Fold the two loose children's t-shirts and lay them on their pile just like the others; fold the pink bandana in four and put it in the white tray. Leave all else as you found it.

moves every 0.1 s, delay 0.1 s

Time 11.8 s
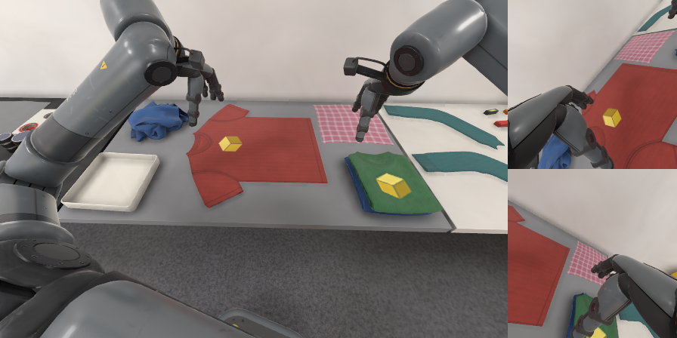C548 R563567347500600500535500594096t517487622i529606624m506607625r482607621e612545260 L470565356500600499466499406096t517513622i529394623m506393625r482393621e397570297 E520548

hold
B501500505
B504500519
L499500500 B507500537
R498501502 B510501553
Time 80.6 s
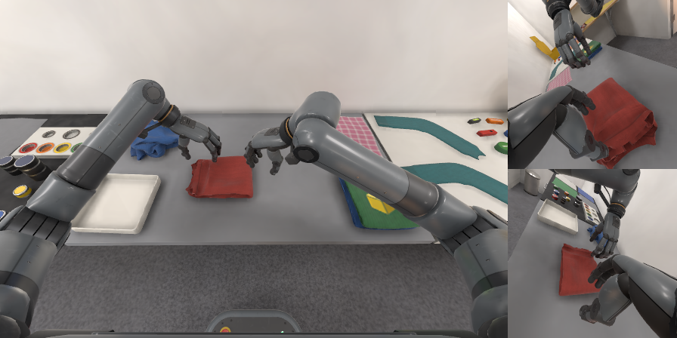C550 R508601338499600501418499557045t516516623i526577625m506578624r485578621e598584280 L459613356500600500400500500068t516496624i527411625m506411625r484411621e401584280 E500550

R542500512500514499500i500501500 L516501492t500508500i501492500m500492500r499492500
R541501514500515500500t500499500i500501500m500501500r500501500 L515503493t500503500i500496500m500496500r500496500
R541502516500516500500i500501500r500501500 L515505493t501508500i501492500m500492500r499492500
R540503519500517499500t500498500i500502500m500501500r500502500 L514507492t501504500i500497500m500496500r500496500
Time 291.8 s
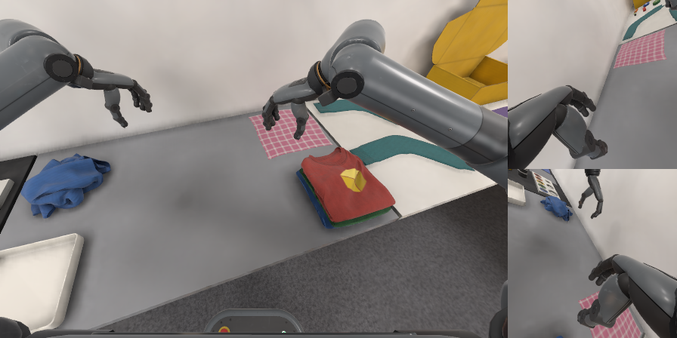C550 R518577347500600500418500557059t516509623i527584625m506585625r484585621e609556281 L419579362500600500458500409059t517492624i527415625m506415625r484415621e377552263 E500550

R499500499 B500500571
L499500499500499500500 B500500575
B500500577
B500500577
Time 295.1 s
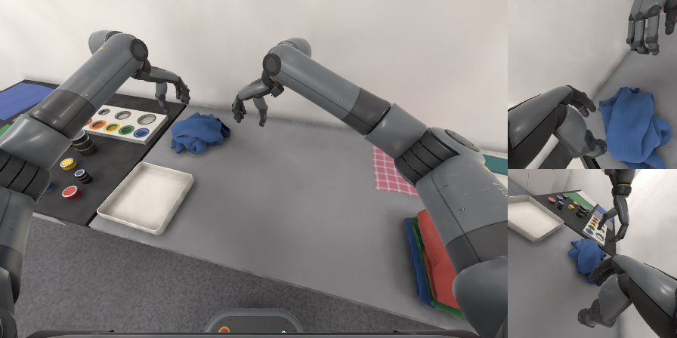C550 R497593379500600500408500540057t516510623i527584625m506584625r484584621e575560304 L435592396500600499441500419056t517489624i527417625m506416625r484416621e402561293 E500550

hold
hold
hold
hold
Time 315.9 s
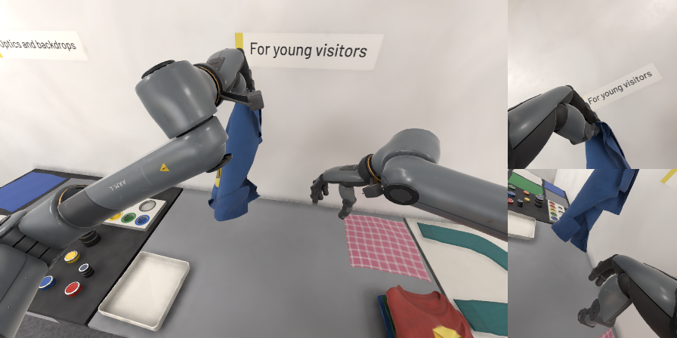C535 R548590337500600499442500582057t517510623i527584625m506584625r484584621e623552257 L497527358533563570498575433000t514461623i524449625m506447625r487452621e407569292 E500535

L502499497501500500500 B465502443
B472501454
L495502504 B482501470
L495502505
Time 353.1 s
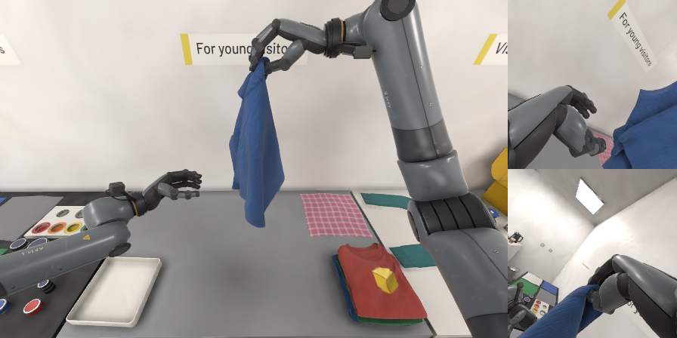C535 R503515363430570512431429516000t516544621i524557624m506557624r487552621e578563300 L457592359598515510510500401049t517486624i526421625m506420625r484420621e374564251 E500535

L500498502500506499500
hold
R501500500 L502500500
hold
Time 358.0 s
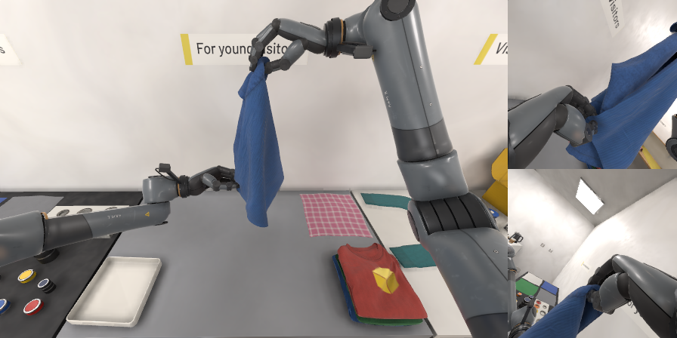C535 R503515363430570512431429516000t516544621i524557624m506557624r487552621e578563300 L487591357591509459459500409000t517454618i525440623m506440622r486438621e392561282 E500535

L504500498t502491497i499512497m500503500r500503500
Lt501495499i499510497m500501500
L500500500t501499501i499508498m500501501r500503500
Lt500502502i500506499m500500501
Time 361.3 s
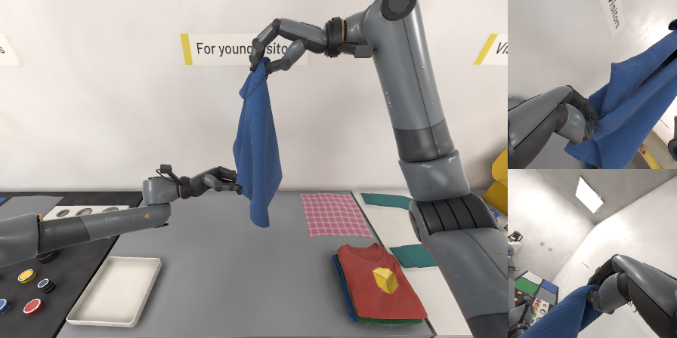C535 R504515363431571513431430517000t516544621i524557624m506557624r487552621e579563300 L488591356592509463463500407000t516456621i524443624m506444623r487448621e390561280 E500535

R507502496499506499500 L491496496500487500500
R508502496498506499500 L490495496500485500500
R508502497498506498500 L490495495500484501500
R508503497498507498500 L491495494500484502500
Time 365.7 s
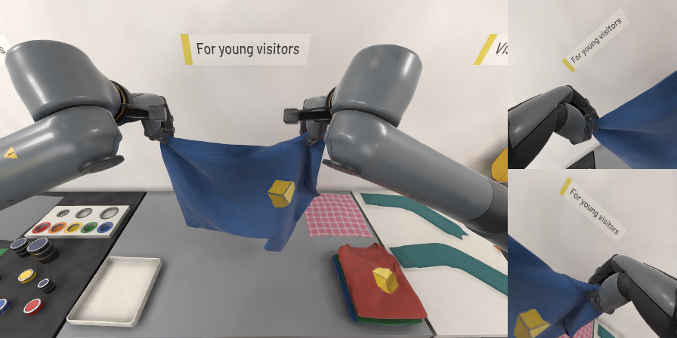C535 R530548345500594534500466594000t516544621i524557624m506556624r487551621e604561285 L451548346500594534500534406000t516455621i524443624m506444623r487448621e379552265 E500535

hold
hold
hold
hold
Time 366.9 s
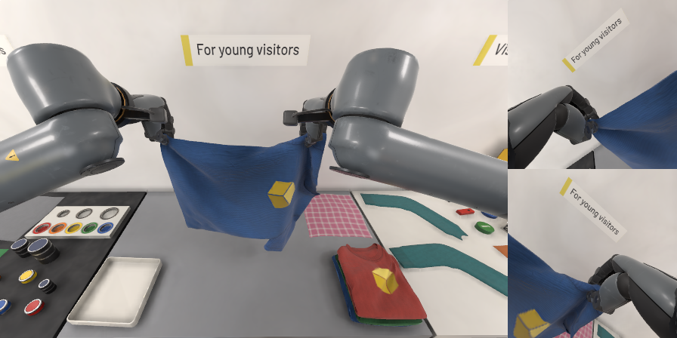C535 R530549345500594534500466594000t516544621i524557624m506556624r487551621e610547279 L451549346500594534500534406000t516455621i524443624m506444623r487448621e379552265 E500535

R501499500500500500500e505469484
Re503471485
Re501473486
Re500476487
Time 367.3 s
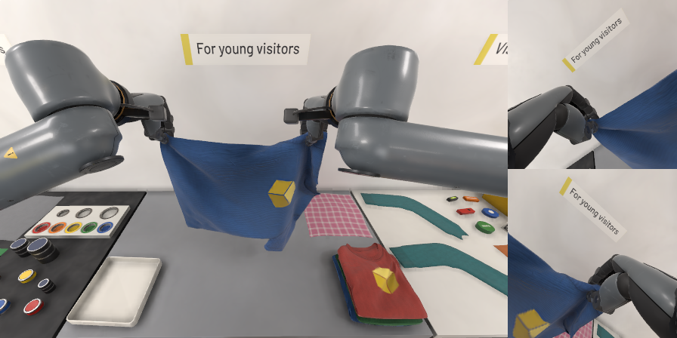C535 R530548345501594534500466594000t516544621i524557624m506556624r487551621e612533272 L451548346500594534500534406000t516455621i524443624m506444623r487448621e379552265 E500535

Re499478488
Re498479488
Re497480489
R501499500e497481489
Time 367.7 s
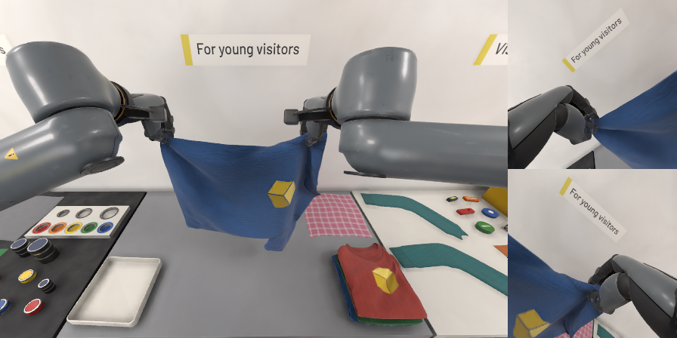C535 R530548345500594534500466594000t516544621i524557624m506556624r487551621e612523266 L451548346500594534500534406000t516455621i524443624m506444623r487448621e379552265 E500535

Re496481489
Re495482490
Re494483491
R500500500e494483490
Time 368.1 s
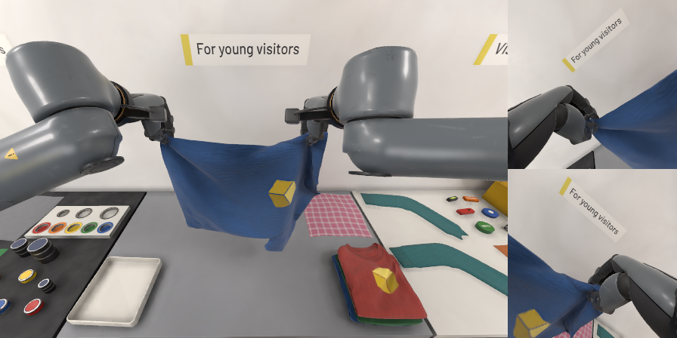C535 R530548345500594534500466594000t516544621i524557624m506556624r487551621e610515262 L451548346500594534500534406000t516455621i524443624m506444623r487448621e379552265 E500535

Re493483490
R501499500500501499500e492482490
R501499498e494485491 L500500498499500500500
R500500494498500500500e497492493 L499500494497501500500
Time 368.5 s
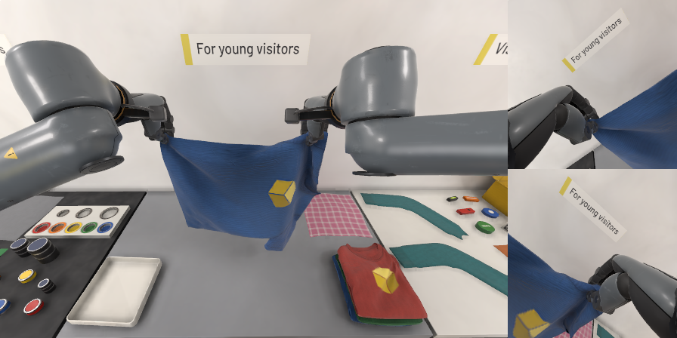C535 R530548345500594534500466594000t516544621i524557624m506556624r487551621e607507257 L451548346500594534500534406000t516455621i524443624m506444623r487448621e379552265 E500535

R499501490495500500500 L499501490495501500500
R500502485492500500500 L498503485493500500500
R499504481490500500500i498480491 L497505482491500500500
R498507478488500500500 L496508478488500500500
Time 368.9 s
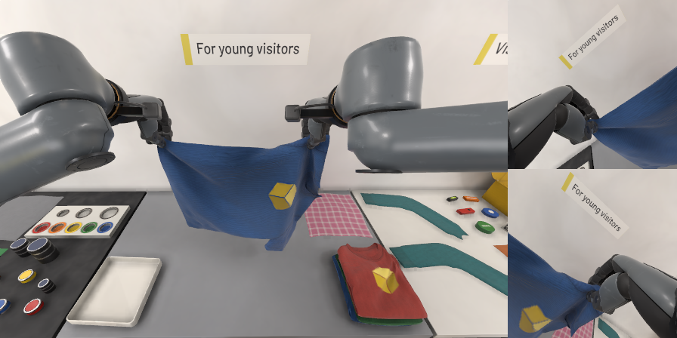C535 R530549341500596527500473596000t516544621i524557624m506556624r487551621e607505255 L451549341500596528499528404000t516455621i524443624m506444623r487448621e379551263 E500535

R498509478487500500500 L496509477487500501500
R498510479487500500500t505526486 L496511479486500501500
R498512480487500500500 L496513480486500500500
R498513481487500500500 L496514482487500500500
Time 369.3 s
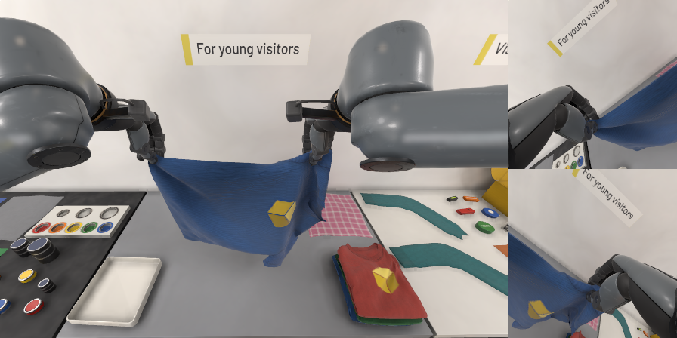C535 R529552332500599512500488599000t516544621i524557624m506556624r487551621e607504253 L449552332500599512499512401000t516455621i524443624m506444623r487448621e378549261 E500535

R498516482489501500500e497496500 L496516482489500500500
R497519482492501500500e498497500 L496519482492500500500
R497521483493500500500 L497521483493500500500
R497521487494499500500e495494500 L499521488494500500500e498513497
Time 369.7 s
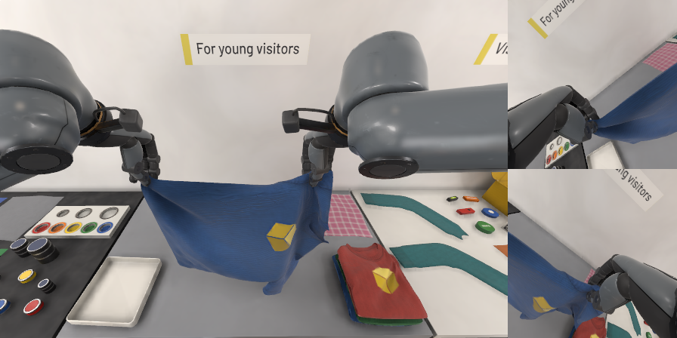C535 R528560322500600493501507600000t516544621i524557624m506556624r487551621e606503253 L447561322500600493499493400000t516455621i524443624m506444623r487448621e376550257 E500535

R499521493495500500500e484478491 L499521494495500501500e509549518
R500519500e476470487 L498520500e525580534
R500518505e476474491 L498520504499499500500r500501500e530573528
R501519509e484487503 L500521508499499500500
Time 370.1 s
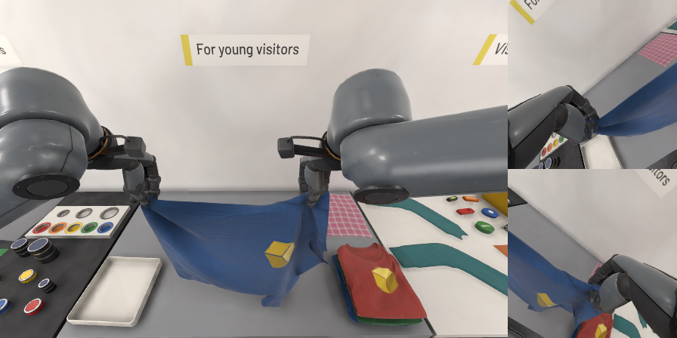C535 R527569319500599486500514599000t516544621i524557624m506556624r487551621e600495251 L446570319500599487499487401000t516455621i524443624m506444623r487448621e380569263 E500535

R502522512e495503517 L501522512e497503493
R502523514500500500500e502513524 L502522515e488487487
R501523516e502515524 L501522516e491489489
R500522517501500500500e501514522 L499522517501500500500
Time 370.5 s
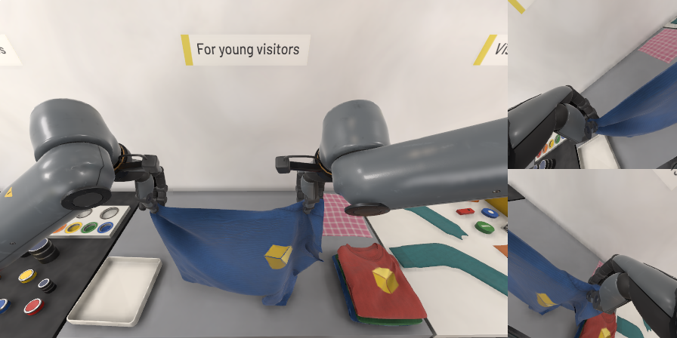C535 R527579324500599486500514599000t516544621i524557624m506556624r487551621e597495256 L446579324500599486500486401000t516455621i524443624m506444623r487449621e382576263 E500535

R499521517e501515522 L499521518502500500500
R499519516502500500500e502516521 L500520517
R500519517e502516519 L500519517502500500500
R501519518e499514518 L501518518
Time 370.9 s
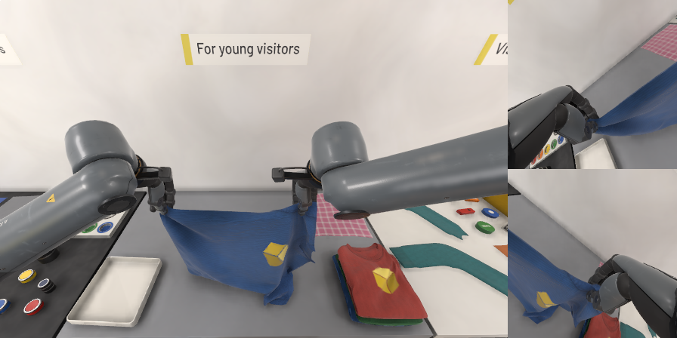C535 R527588331501599487501513599000t516544621i524557624m506556624r487551621e597501266 L446589331500599487500487401000t516455621i524443624m506444623r487449621e382576261 E500535

R500518519502500500500e498513517 L500518519502500500500
R499517519e498513517 L500517520
R500518519502500500500e496511516 L500517520502500500500
R501517520e493509515 L500517520
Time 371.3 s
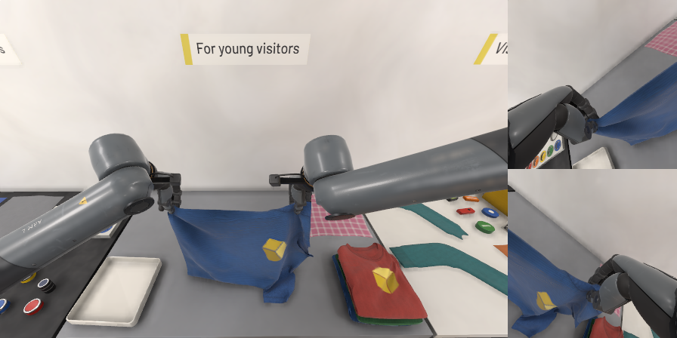C535 R527596339501599489501511599000t516544621i524557624m506556624r487551621e596507274 L446597340499599489500489401000t516455621i524443624m506444623r487449621e383579263 E500535

R500517521502500501500e492509514 L500517520502500500500e508511505
R500517522e492509514 L500516521502500500500e510514505
R500517521502500500500e492510514 L500517522502500499500
R500517521e492511514 L500517522502500500500
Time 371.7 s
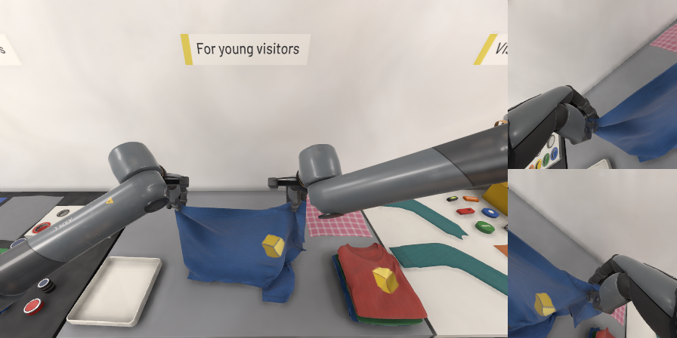C535 R527604349500600491501509600000t516544621i524557624m506556624r487551621e592511281 L447604349499600491500491400000t516455621i524443624m506444623r487449621e387583266 E500535

R500516521502500500500e492511514 L500517521502500500500
R500516521e492511513 L500516521502500500500
R501517521502500500500e492513513 L500517521502500500500
R500517521502500500500e492514512 L500517521
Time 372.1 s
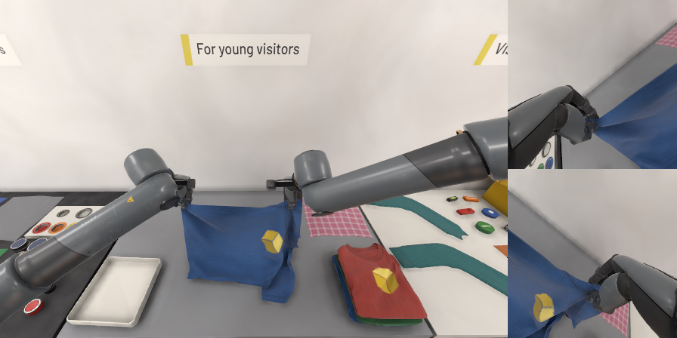C535 R527611358500600493501507600000t516544621i524557624m506556624r487551621e588516287 L446612358500600493500493400000t516455621i524443624m506444623r487449621e390586269 E500535

R500517521502499500500e491514512 L500516521502500500500
R500517520502500500500e491514512 L500518520502500500500
R500517519502500500500e492515511 L500517520502500500500
R500517519502500500500e491516511 L500517519502500500500
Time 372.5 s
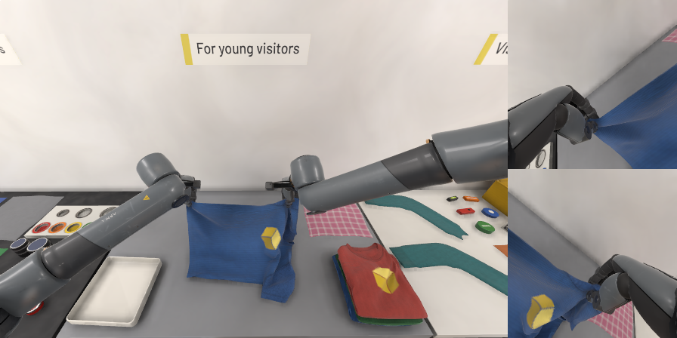C535 R527619368500600496500504600000t516544621i524557624m506556624r487551621e584522292 L447619368500600496499495400000t516455621i524443624m506444623r487449621e395588273 E500535

R500518519502500500500e492517510 L500518519503500500500
R500518519503500500500e492519510 L500518519
R500518519e491518509 L500518519502500500500
R500517520502500501500e490518509 L500518519503500500500
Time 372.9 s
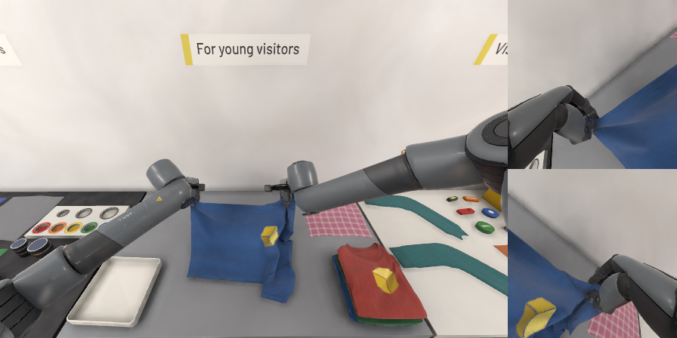C535 R527627376501600498500502600000t516544621i524557624m506556624r487551621e580529297 L447627377500600498499498400000t516455621i524443624m506444623r487449621e399590276 E500535

R499517519503500501500e490518508 L500518519
R500518519503500500500e490521508 L500518519502500500500
R500518519e490522507 L500518519503500500500
R500518519502500500500e490523506 L500518519
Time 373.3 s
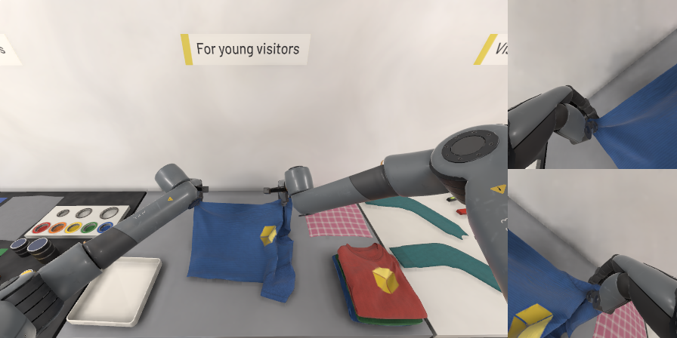C535 R527635385500600501500499600000t516544621i524557624m506556624r487551621e575538301 L447635385500600501499501400000t516455621i524443624m506444623r487449621e405592280 E500535

R499518519503500500500e488521505 L500518519502500500500
R500518519503500500500 L500518519503499500500
R500518519 L500518519
R500518519502500500500 L500519518502500500500
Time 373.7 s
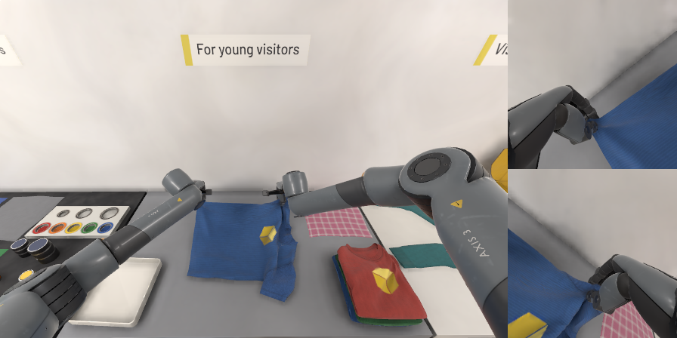C535 R527643394500600504500496600000t516544621i524557624m506556624r487551621e570548303 L447644394500600504500504400000t516455621i524443624m506444623r487449621e412593284 E500535

R500518520503500500500 L500518519503500500500
R499518519503500500500 L500519519
R499518519 L500518520502500500500
R499516518502500500500 L501517518502500500500
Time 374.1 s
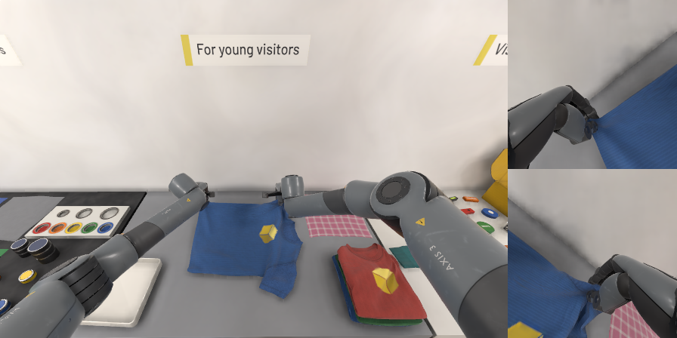C535 R527652402500600507500493600000t516544621i524557624m506556624r487551621e562560304 L447652402500600507500507400000t516455621i524443624m506444623r487449621e422592289 E500535

R499514515503500500500 L500515514502500500500
R499510513 L500512511502500500500
R499507510 L500508508e525493509
R499504504501500500500 L500504505e517494506
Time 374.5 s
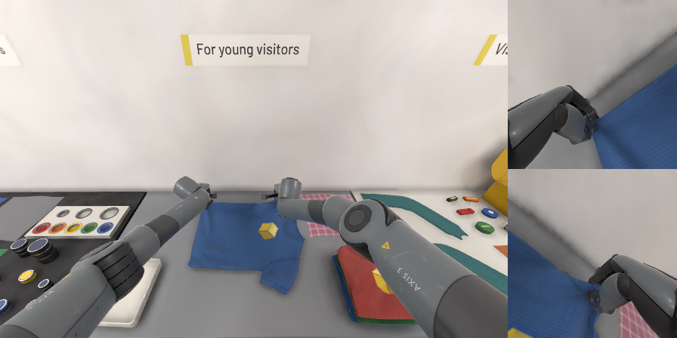C535 R527658409500600509500491600000t516544621i524557624m506556624r487551621e550574302 L447659409500600509500509400000t516455621i524443624m506444623r487449621e435589295 E500535

Re489509495 Le508498502
R502499501e491505496
R501500500
L500500500501500500500
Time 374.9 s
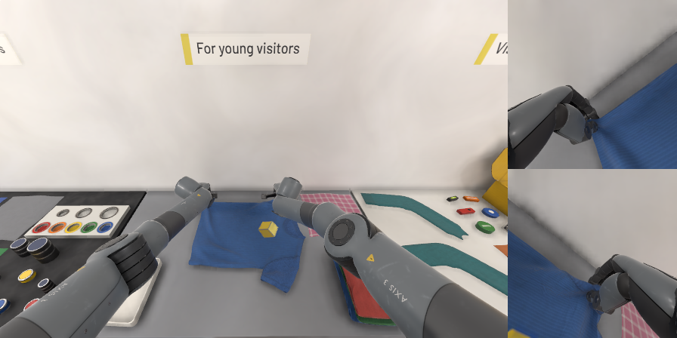C535 R527659410500599510500490599000t516544621i524557624m506556624r487551621e544579299 L447659411500600510500510400000t516455621i524443624m506444623r487449621e440587296 E500535

hold
hold
hold
hold
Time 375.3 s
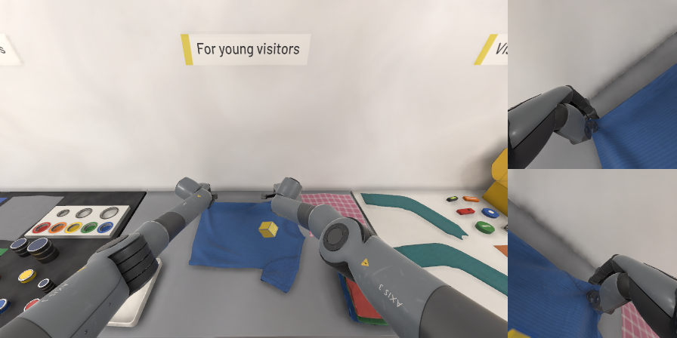C535 R527659410500599510500490599000t516544621i524557624m506556624r487551621e544580299 L447660411500599511500511401000t516455621i524443624m506444623r487449621e440587296 E500535

E500506
E500526
E500549
E500560
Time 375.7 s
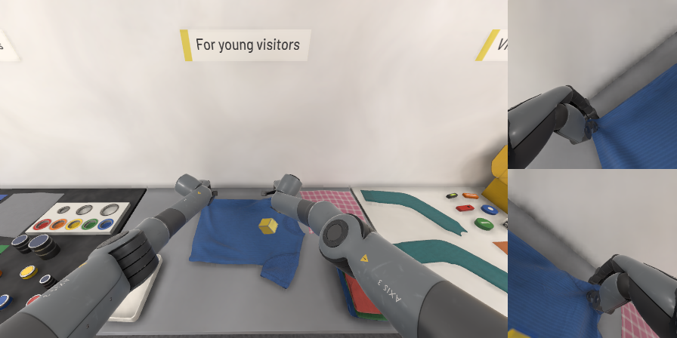C537 R527658411500599510500490599000t516544621i524557624m506556624r487551621e543579299 L447659411500599511500511401000t516455621i524443624m506444623r487449621e440586297 E500537

E500549
hold
hold
hold
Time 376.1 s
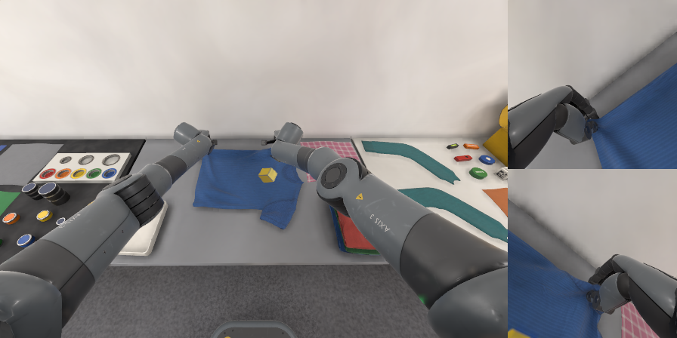C549 R527653414500599510500490599000t516544621i524557624m506556624r487551621e543573302 L446653414500599511500511401000t516455621i524443624m506444623r487449621e440581299 E500549

hold
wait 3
R500500500501500500500t504521490i499483493m500492496r500501500 L500500500t505478489i499517493m500507497r500499500
R500500501t502507497i499492497m500497498r500505500 L500501501501500500500t503493497i499508497m500502499r500495500
R499500501501500500500t501493502i500501500m500502500r499508500 L500501501t502507502i500500499m500498501r499492500
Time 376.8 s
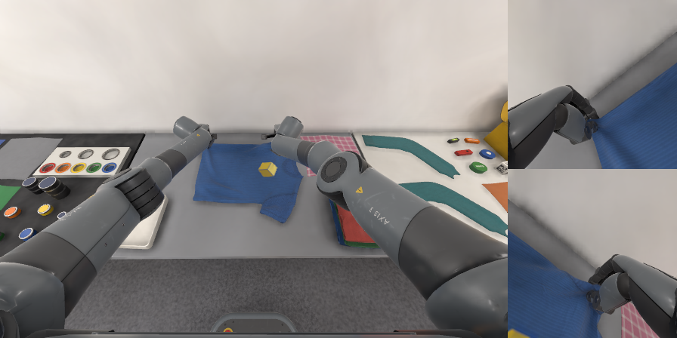C550 R527652414500599511500489599000t516544621i524557624m506556624r487551621e543573302 L446653414500599511500511401000t516455621i524443624m506444623r487449621e440580300 E500550

R499500501501500500500t500487503i500505500m500506500r499508500 L500501500501500500500t501514503i501494500m500493501r499492500
R500501501501500500500i500503500m500504500e505499500 L500500500502500500500t501512503i500497500m500496501
R501501500502500500500t500486502i501508500m500507500r499508500e512496504 Lt500513502i501492501m500492501r499493500
R500499500t500496500i500503500m500502500r500503500e514494504 L500500500501500500500t500504500i500498500m500498500r500497500
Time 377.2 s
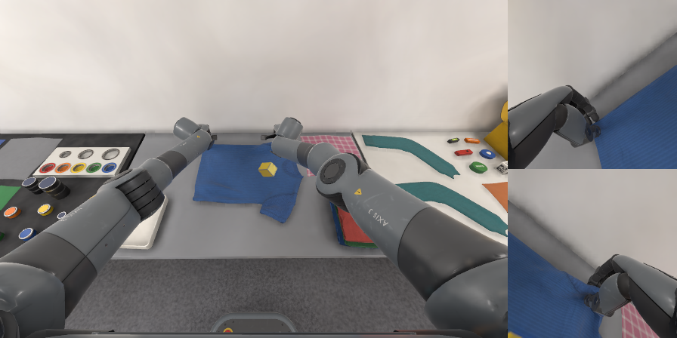C550 R527653414500599512500488599010t517534623i525560624m506561624r486560621e544574302 L446653414500599513500513401010t517466623i525439624m506439624r486440621e439581299 E500550

R500498500t500494500i501507500m500506500r499507500 L501498500t500507500i501493500m500493500r499492500
R500497500t500499500i500502500m500502500r500502500 L500499499t500500499i500499500m500499500r500498500
R500493499499499500500t500494500i501506500m500507500r499507500 L498495499499500500500t500506500i501494500m500494500r499494500
R501491499498500500500t500498500i500502500m500502500r500503500 L499492499498500500500t500502500i500498500m500498500r500498500
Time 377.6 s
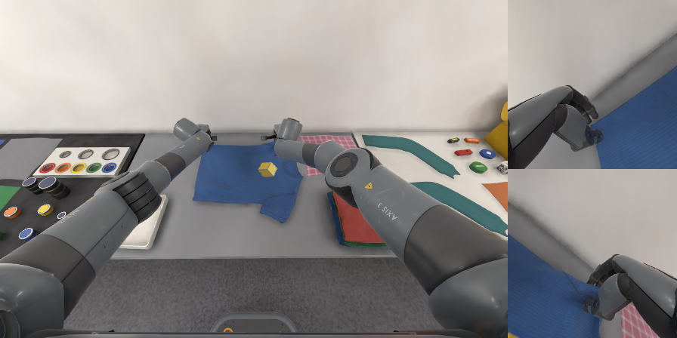C550 R527652415500599514500486599023t517527624i525567624m506566624r486566621e548571304 L446653414500599513500513401022t517473624i525434624m506434625r486434621e438582299 E500550

R501488499t500493500i501507500m500507500r499507500 L500490498t500507500i501493500m500493500r499493500
R501486498498500500500t500498500i500502500m500502500r500502500 L500488498499500500500t500502500i500498500m500498500r500498500
R502483495t500493500i501506500m500507500r499507500 L499485495498500500500t500507500i501493500m500493500r499493500
R502480492498500500500t500498500i500501500m500502500r500502500 L500479492497500500500t500502500i500498500m500498500r500498500
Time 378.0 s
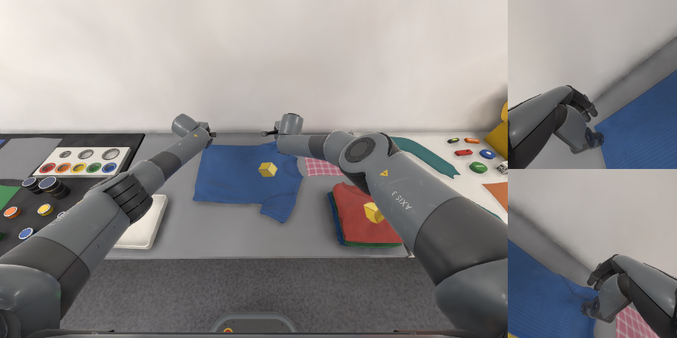C550 R527647414500599511500489599034t517522624i526572624m506572624r485572621e553564306 L446649414500599511500511401032t517478624i526429624m506429625r485428621e433582298 E500550

R505474485497500500500t500493500i501506500m500506500r499506500 L500473485497500500500t500507500i501493500m500493500r499493500
R506469478497500500500t500498500i500502500m500501500r500501500 L500466478498500500500t500502500i500499500m500499500r500499500
R507466471497500500500t500494500i501506500m500506500r499506500e535454496 L500463472498500500500t500507500i501494500m500494500r499494500e461501483
R507466467497500500500t500498500i500502500m500502500r500502500e533456492 L501463468497500499500t500502500i500499500m500499500r500499500e464497484
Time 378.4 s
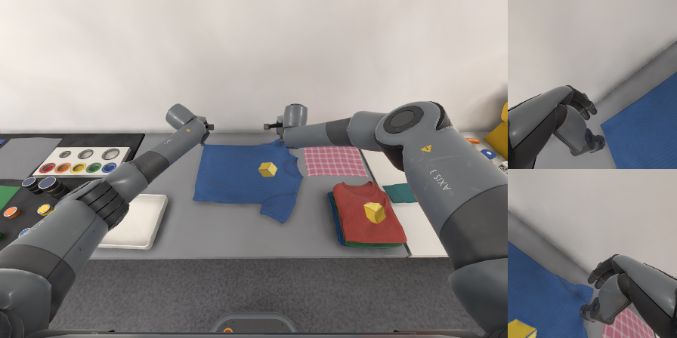C550 R528636408500600508500492600043t516517624i526577625m506577624r485577621e566549308 L446638407499600508500508400042t517483624i526423625m506423625r485423621e420584293 E500550

R508470467497500500500t500494500i501506500m500506500r499506500e530462489 L501468467497500499500t500506500i501494500m500494500r499494500
R508475468496500500500t500498500i500502500m500501500r500501500 L500474468497500500500t500502500i500498500m500498500r500498500
R507480468t500495500i500505500m500505500r500505500 L501479468497500500500t500506500i501494500m500494500r499494500
R507482467498500500500t500498500i500502500m500502500r500502500 L502481467t500502500i500499500m500499500r500499500
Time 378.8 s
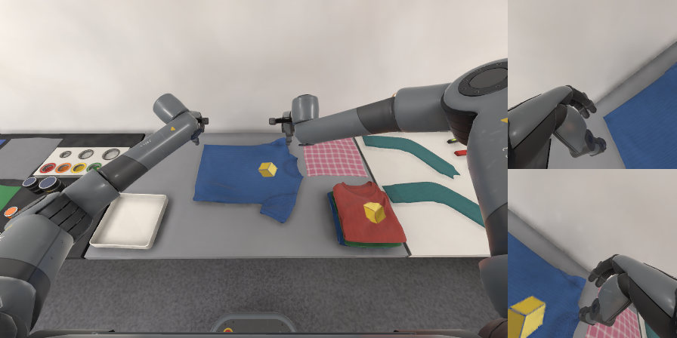C550 R531623394500600505500495600053t516512624i527581625m506581625r484581621e579533304 L446624394500600505500505400051t517487624i527419625m506419625r484419621e407583286 E500550

R507484465498500500500t500495500i500505500m500505500r500505500 L502483464498500500500t500505500i500495500m500495500r500495500
R507485463498500500500t500498500i500502500m500502500r500502500e521481483 L502485462498500500500t500502500i500498500m500498500r500498500
R507488461498500500500t501495500i500504500m500504500r500504500e520483482 L503488461498501500500t500505500i500495500m500495500r500495500
R506490461497500500500t501497500i500502500r500502500 L503489461498501500500t500502500i500498500m500498500r500498500
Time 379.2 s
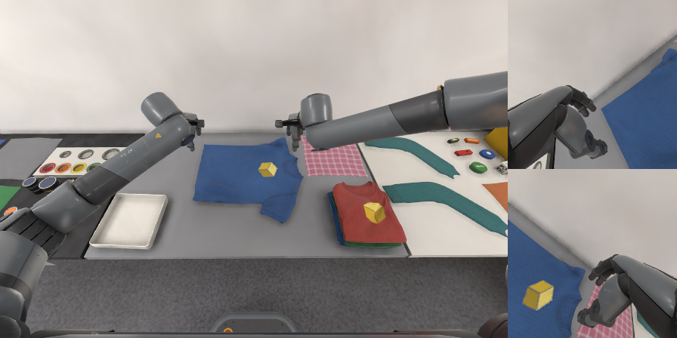C550 R534615379500600503500497600060t516509624i527585625m506585625r484585621e590524296 L447616378500600503500503400060t517491624i527415625m506415625r484415621e398584277 E500550

R505493468t500496500i500503500m500503500r500503500 L503493467498500500500t500503500i500497500m500497500r500497500
R504496477t500498500m500502500r500502500 L503496476
R503500488 L502500488
hold
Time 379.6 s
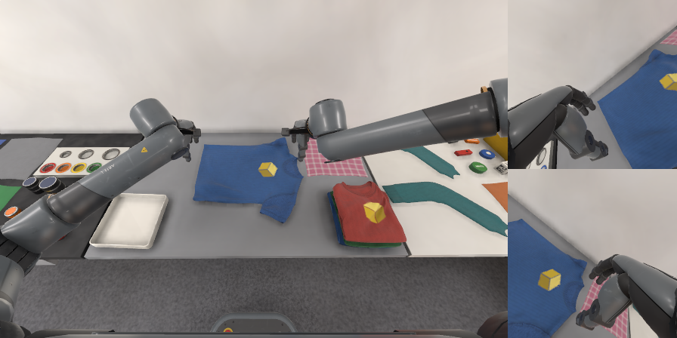C550 R536612365500600501500499600067t517505624i527588625m506588624r484588621e598520290 L448613364499600501500501400066t516494624i527412625m506412625r484412621e392584270 E500550

hold
hold
hold
R500503499e499502500 L500503499e499501501
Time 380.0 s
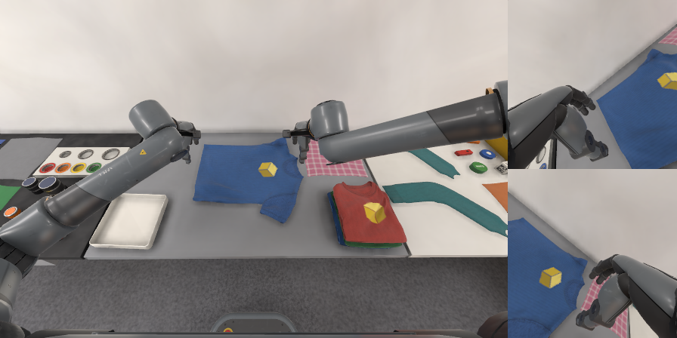C550 R536612364500600500500500600068t517505624i527588625m506589624r484589621e598520289 L448613363500600500500500400066t516495624i527412625m506411625r484411621e392584269 E500550

R500510500e499508500 L500510499e498508501
R500518500e499517500 L500517500e499516501
R500523500e500522500 L500523501e501522500
R500527500e500525502 L500527501e501524499
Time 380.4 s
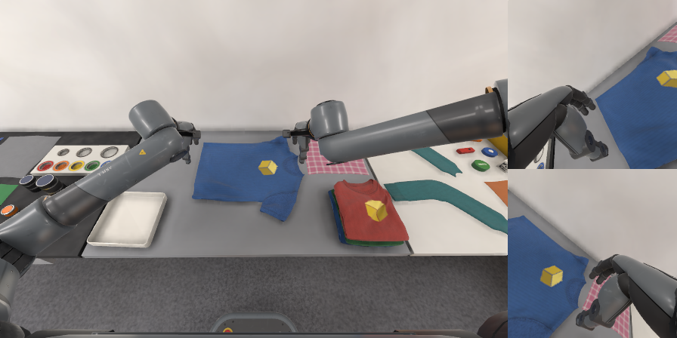C550 R536612364500600500500500600068t517505624i527588625m506589624r484589621e598519289 L448613363500600501500501400066t516495624i527412625m506411625r484411621e391584270 E500550

R500524500e500523501 L500525500e501522499
R500521500e500521500 L500521499e500520500
R500520500e500521500 L500520499e500520500
R500521499e500521500 L500520499e500521500
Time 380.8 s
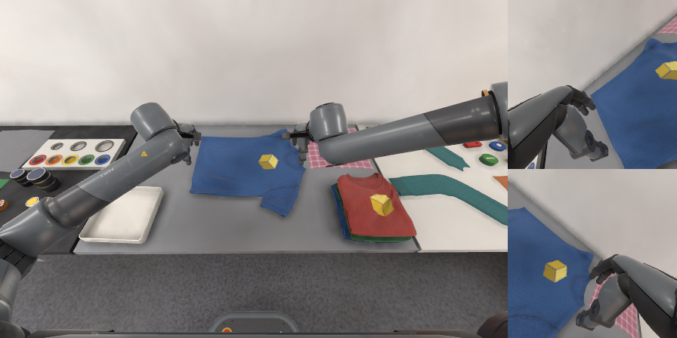C550 R536614364500600500500500600068t517505624i527588625m506589624r484589621e598520289 L448615363500600500500500400066t516495624i527412625m506411625r484411621e391584269 E500550

R500521500e500520500 L500520500e500521500
R500520500e500520500 L500520500e500521501
R500520500e500521500 L500521500e500521501
R500520500e501521499 L500520500e500521501
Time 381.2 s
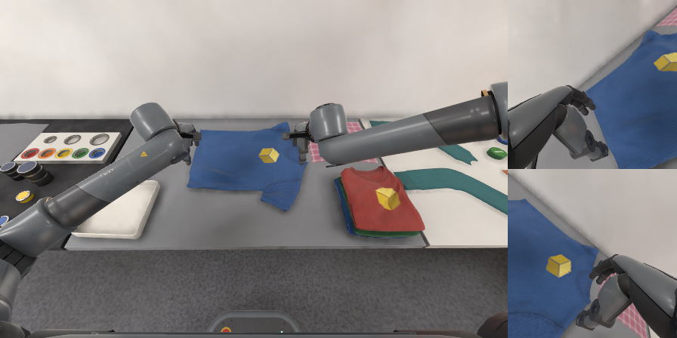C550 R536614364500600500500500600068t517505624i527588625m506589624r484589621e598522289 L448615363500600500500500400066t516495624i527412625m506411625r484411621e391585269 E500550

R500516500e501518498 L500516500e500519502
R500509500e501511498 L500509500e500513502
hold
hold
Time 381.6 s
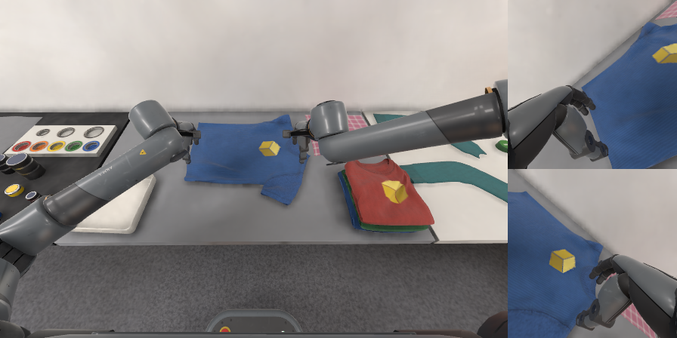C550 R536612364500600500500500600068t517505624i527588625m506589624r484589621e598519289 L448613363500600500500500400066t516495624i527412625m506411625r484411621e391584269 E500550

hold
hold
hold
R500505499 L500505499
